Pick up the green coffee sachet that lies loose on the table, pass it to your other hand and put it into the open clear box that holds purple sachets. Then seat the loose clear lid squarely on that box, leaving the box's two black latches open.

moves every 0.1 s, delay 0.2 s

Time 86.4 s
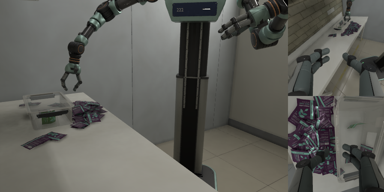C515 R392579575483598491415481450032t500475645i512524647m488524647e440469627 L570504461418551524542527587032t500525645i512476646m488476647e636506518

R517480483504500492500
R513485488504500494500
R510489491503500495500
R507492494
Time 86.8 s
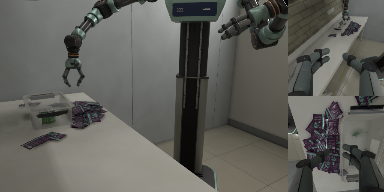C515 R399571567495600497414495450032t500475645i512524647m488524647e438465623 L570504461418551524542527587032t500525645i512476646m488476647e636506518

hold
R502498501500500499500
hold
R501499501500500500500
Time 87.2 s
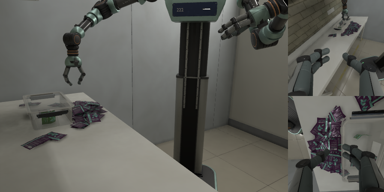C515 R401568565499600499414499450032t500475645i512524647m488524647e438466622 L570504461418551524542527587032t500525645i512476646m488476647e636506518

hold
R502498501
hold
hold
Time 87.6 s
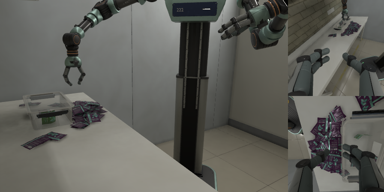C515 R401569565500600500414499450032t500475645i512524647m488524647e438467622 L570504461418551524542527587032t500525645i512476646m488476647e636506518

hold
hold
hold
hold
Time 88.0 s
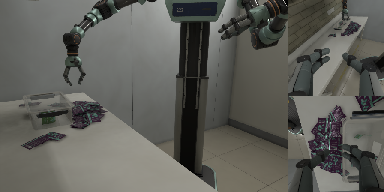C515 R401569565500600500414499449032t500475645i512524647m488524647e438467622 L571504461418551524542527587032t500525645i512476646m488476647e636506518

hold
hold
hold
hold
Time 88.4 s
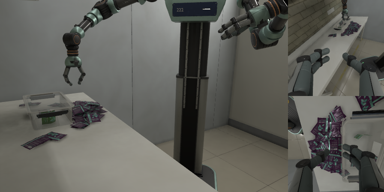C515 R401569565500600500414499449032t500475645i512524647m488524647e438467622 L570504461418551524542527587032t500525645i512476646m488476647e636506518

done
